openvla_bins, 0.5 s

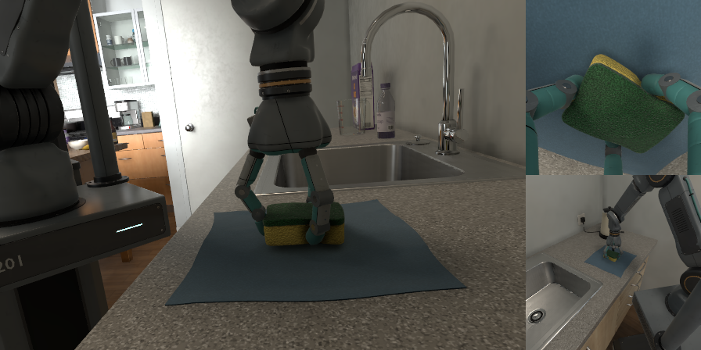R 40 57 420, 9 97 21, 99 -8 -10, 59, tips 0 -36 147, 33 19 147, -33 19 147. Camera 1083, -9 -97 -21

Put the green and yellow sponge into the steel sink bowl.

140 76 172 130 153 135 79 128 128 128 128 128 128 128 128 128
